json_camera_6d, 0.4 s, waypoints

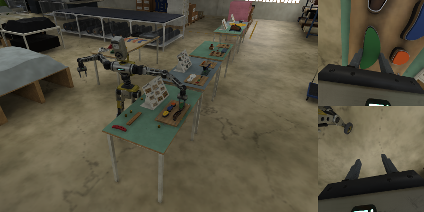R -993 -394 2587, -1 84 54, -86 26 -43, 60. L 268 -23 2317, -1 84 54, -90 -24 36, 46. Base. Camera 1313, 1 -84 -54
{"right": {"position": [-0.993, -0.394, 2.587], "rotation": [0.506, 0.471, -0.723, -0.862, 0.262, -0.433], "gripper": 0.060}, "left": {"position": [0.268, -0.023, 2.317], "rotation": [-0.438, 0.484, -0.758, -0.899, -0.244, 0.364], "gripper": 0.046}, "base": [0.000, 0.000, 0.000]}

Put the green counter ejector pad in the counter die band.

{"right": {"position": [-0.993, -0.394, 2.586], "rotation": [0.506, 0.471, -0.723, -0.862, 0.262, -0.433], "gripper": 0.060}, "left": {"position": [0.268, -0.014, 2.323], "rotation": [-0.445, 0.482, -0.755, -0.895, -0.248, 0.370], "gripper": 0.040}, "base": [0.000, 0.000, 0.000]}
